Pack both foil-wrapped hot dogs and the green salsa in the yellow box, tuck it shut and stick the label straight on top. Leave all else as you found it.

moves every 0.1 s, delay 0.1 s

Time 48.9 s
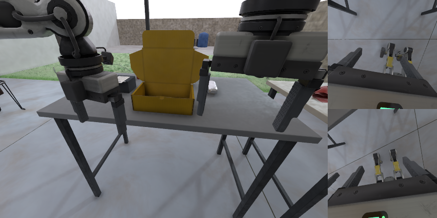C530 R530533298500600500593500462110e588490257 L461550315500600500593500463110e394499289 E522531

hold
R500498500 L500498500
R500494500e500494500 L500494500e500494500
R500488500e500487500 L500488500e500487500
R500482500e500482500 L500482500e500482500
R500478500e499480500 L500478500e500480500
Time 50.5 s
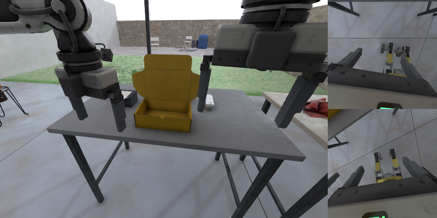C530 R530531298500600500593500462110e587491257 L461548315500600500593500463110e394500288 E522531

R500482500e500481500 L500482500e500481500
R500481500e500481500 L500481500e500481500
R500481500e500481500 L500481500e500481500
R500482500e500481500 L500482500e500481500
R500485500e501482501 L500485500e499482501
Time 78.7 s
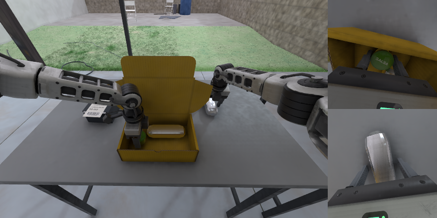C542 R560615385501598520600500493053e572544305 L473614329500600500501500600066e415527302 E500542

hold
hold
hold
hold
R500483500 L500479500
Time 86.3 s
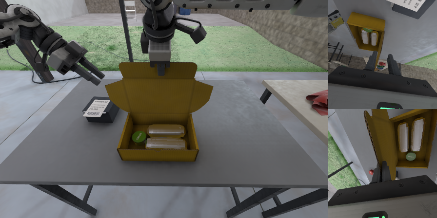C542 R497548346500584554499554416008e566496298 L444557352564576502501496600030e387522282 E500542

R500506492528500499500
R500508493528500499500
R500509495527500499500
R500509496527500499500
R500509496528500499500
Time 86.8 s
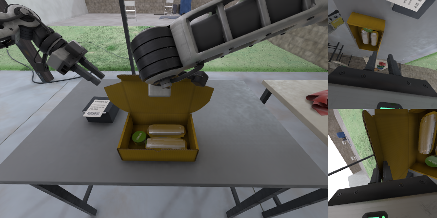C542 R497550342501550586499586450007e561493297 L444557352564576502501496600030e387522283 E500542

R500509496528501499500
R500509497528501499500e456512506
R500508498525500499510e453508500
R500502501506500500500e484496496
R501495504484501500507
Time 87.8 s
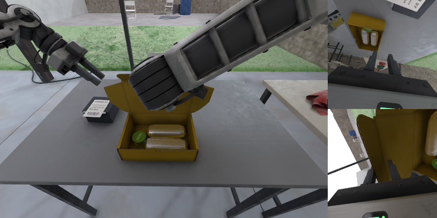C542 R497548340501556583500583444032e563488293 L444557352564576502501497600030e387522282 E500542

R506464485473500501500
R524473488477497507500
R544489496482494513497
R557500502484494516497
R558503504485494517500
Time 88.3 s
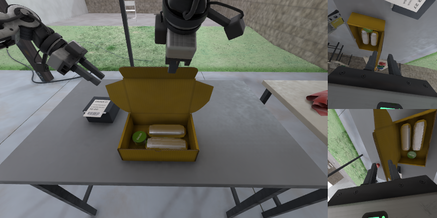C542 R510536336487585552496552414029e591494286 L444557352564576502501497600030e387522282 E500542

R554509509485493517500e555539477
R551516516485493517500
R546524524485494516500
R539530528486494516500
R526537526486493517500
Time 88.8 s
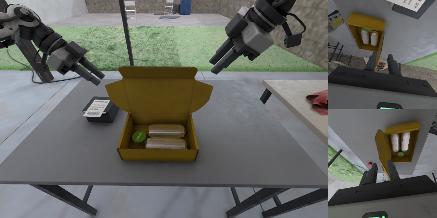C542 R540546346450584520495520402029e611515279 L444557352564576502501496600030e387522282 E500542

R516540521486493517500
R507527512491496511500
R501510504497499504500
hold
hold
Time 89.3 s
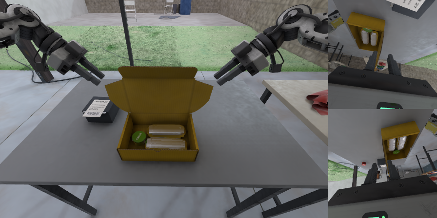C542 R544557351435576505499505400029e609524283 L444557352564576502501496600030e387522282 E500542

R490512498500500499500 L510513499501500500497
R480525496500500499483 L521525498
R476530498 L524530499501500500485
R477527501500502500489e494506507 L523527501501498500481
R484518499500510501500e502500498 L516518498500490499500
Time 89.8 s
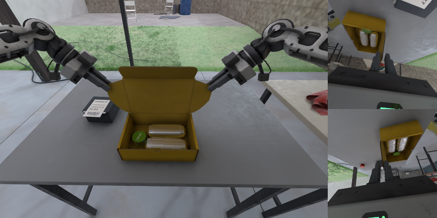C542 R536568351436577505499505400005e607527286 L453568352564577503501495600006e388526284 E500542

R492508495500519501500 L507508495500481499500
R497502493500524501500 L502502493500475499500
R497501493500526501500 L502500493500474499500
R497501493500527502500 L503500493500473499500e488489481
R496501494500527502500 L504500493500473498500e492487485
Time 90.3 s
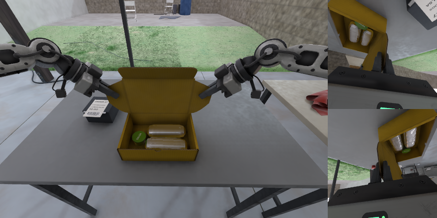C542 R532571348442576529460505408007e613523278 L456572349559576528462495592008e381523274 E500542

R495501494500527501500 L505500494500473498500
R495501495500527501500 L505501495500473499500
R494500495500527502500 L506501495500473499500
R494500496500528502504 L506501496500473499503
R493500498500528501500 L506500497500473499500
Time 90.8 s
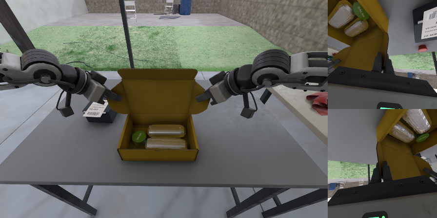C542 R529572344461574555420503439007e612519279 L459572345540574554422497562007e381518273 E500542

R493500498500528501500 L506500498500472499500
R493500498500528501500e474494525 L506500499500472499500e519493524
R493499499500528501500e469492526 L507500499500472499500e525490528
R493499500500528501500e466494527 L507499500501472499500
R493499501500528501500e463496526 L507499500500472499500
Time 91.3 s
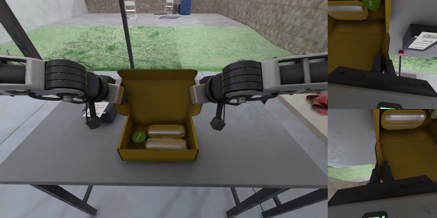C542 R525572343491573567401500487010e598516292 L463572344510573567401500515010e392514285 E500542

R493500502500528501500e460497524 L507500501500472499500
R493500501500526500500 L507500501500474499500
R496499501500516500500 L504500501500484500500
R499499500500504500505 L501500500500496501505
R504499499500489499500 L497499499500511501500
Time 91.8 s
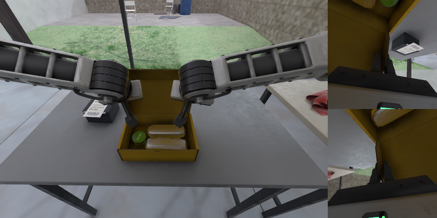C542 R523572343517573566404498526012e584516300 L466572344485573567403502476012e405513295 E500542

R507498499500477498508 L493498499500523502508
R509497498500472498500 L491497498500528502500
R509496497500471498506e540501472 L491496497500529502506
R510494496500471499500e540500467 L489494497500529501500
R512492496500471499506 L487492497499529501506
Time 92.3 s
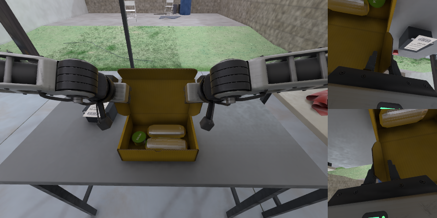C542 R527570342488573567402501481030e604516286 L461570343514573567402499521030e386516279 E500542

R514489496500471498500 L486489496500528502500
R515487495500472498506 L485487496500528502507
R518483495500474498500 L482484495500527502500
R520480496500475498500 L479481496500525502500
R518483498501474500503 L483483498501526500500
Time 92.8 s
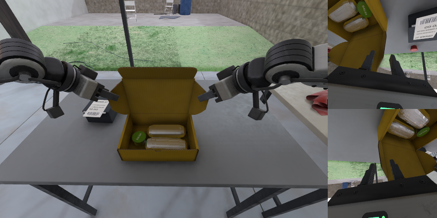C542 R535563339458575552424503435042e619519268 L452563341543574551426497567043e375519262 E500542

R512490503501472504500 L489490503501528497500
R506498508501472506500 L494497508501528494504e503505509
R502502511502472507500 L498501511501528492500e507503517
R501503512502471508504 L499503511502529492500e511508525
R502503512502471508500 L500503511502529491500e516510532
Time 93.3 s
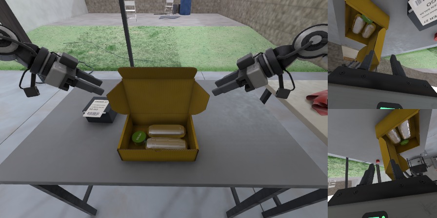C542 R541559343431568525466500406049e618525271 L447559344570568523468500595047e378523269 E500542

R502503511503472509500 L499503512502528491504
R502503511503472509500 L497503512503528491500
R503503511502474508503 L496503511502526492500
R504503510502477507500 L496503511501523494500
R504502509502480506500 L496502509502520494500
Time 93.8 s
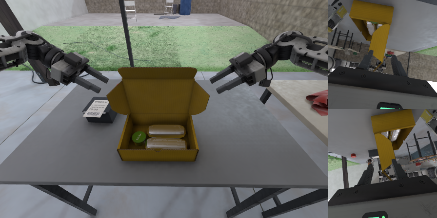C542 R542561349418555486518502402052e605532288 L446561350582555484520498598051e393529289 E500542

R503501505501487503500 L498501505501513496500
R501500502500495501500
R501500500
hold
L499501501500500500500
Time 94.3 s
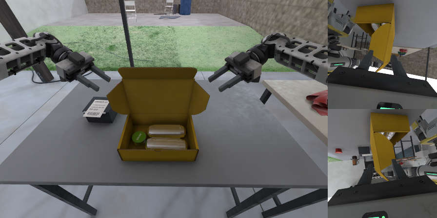C542 R543561351418551474533505406052e598533294 L446561352581551472535495593051e401531295 E500542

hold
R496503499 L504503499
R486509497 L514509496
R478513495 L521512493500499500500
R475510492500499500500e501500499 L524509490
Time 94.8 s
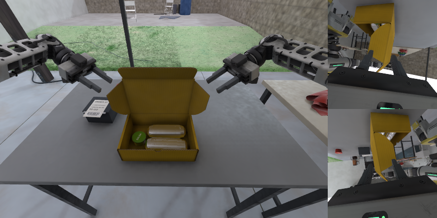C542 R537565350418551474533505406052e598535293 L451565350581551472535495594051e399532294 E500542

R476505490501499500500e503498498 L524506489501500500500e490498494
R477502488503500500500 L522503488503500500500
R478502487505501500500 L522502487505500500500
R478503487507500500500 L522503487508500500500
R481505487511500500500 L519505487511500500500
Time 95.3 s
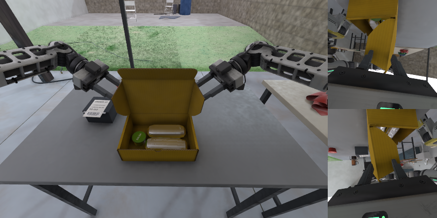C542 R526567344419553476534510406052e601534291 L462567344581553475535490593051e393531289 E500542

R489509485516500500500 L510509485515500500500
R497512484519500500500 L503512483518500499500
R499515484519500500500 L501514483519500499500
R499516485519500500500 L501516484519500500500
R500516486519500500500 L501517485520500500500
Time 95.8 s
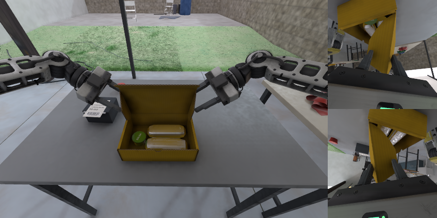C542 R522574335419558497534542416052e612536281 L466573335582558496534457584052e382534277 E500542

R500516487519500500500 L500517487520500500500
R500517489520500500500 L500518488519500500500
R500518491520500500500e511503483 L500518490519500501500e491504482
R500518492519500500500 L500519491519500501500e492505483
R499514494516500500500 L500516494516500500500e495505488
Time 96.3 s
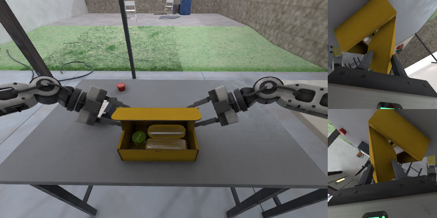C542 R522582329419556516534568436052e618539270 L466582330581556516534431564052e376537266 E500542

R499508497508500500500 L500509497508500500500
hold
hold
R518492497500501499500
R533481492500501498512
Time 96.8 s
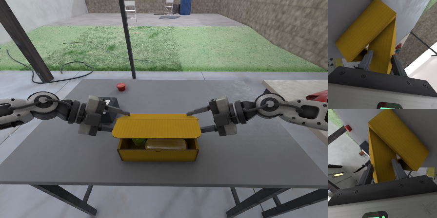C542 R522585328419554522534575443052e621539266 L466585328582553522534424556052e375538264 E500542

R527466485501502494500
R510454480502503490518
R490454478502504487500
R473461480503505486500
R458472484503505486500
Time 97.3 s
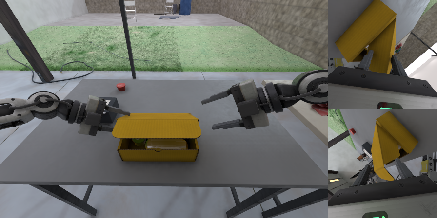C542 R528564318431566529543570444070e623530261 L466585329581554522534425556051e375538264 E500542

R449482488502505487500e464470560
R445488490502505488500e449464564
R444491491502505488500e437463560
R445500493502504488500e428467551
R449511495502504490500
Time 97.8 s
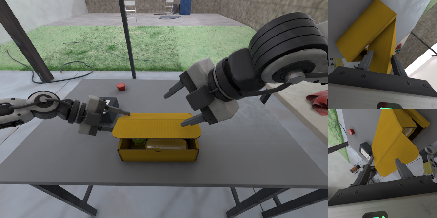C542 R500556312452579538555561443070e594511293 L466585328581554522534425556052e375538264 E500542

R468519495501502494500
R488523495 L499498501
R498523496 L490483508
R500519497 L483469518500501501516
R500511499 L494477527501507510500
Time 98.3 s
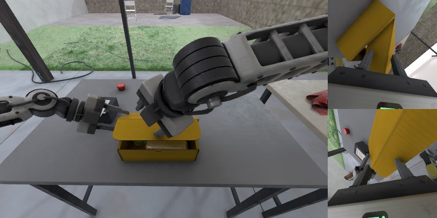C542 R488566310460582541558557442070e581513301 L463580331581554522535425556051e374536264 E500542

L511493533502513519528
L521502536503515523500
L524506536503515524515e547479556
L524509534503516525500
L525512531503516525500
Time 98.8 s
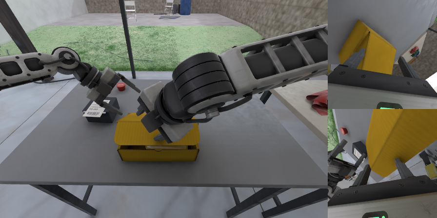C542 R488567310460582540558557442070e581513301 L470577349559580506572443540098e397526292 E500542

L526519523503516525500
L527525516503516525500
L528531509503516525500
L528534504503515524503
L524536499503512518500
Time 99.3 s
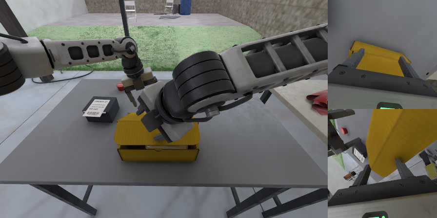C542 R488567310460582540558557442070e581513301 L485590359516599498598484511098e432525307 E500542

L519534496502508512500
L511527492501504506500
R500502501 L506517490
R500509503 L502508493
R500517506 L501502497500500500500
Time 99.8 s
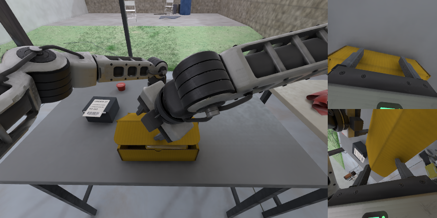C542 R488569310460582540558557442070e581514301 L492604355500600500600500500101e441530308 E500542

R500519509e499509503 L500501500
R500518512
R500516516
R500514518
R500509512
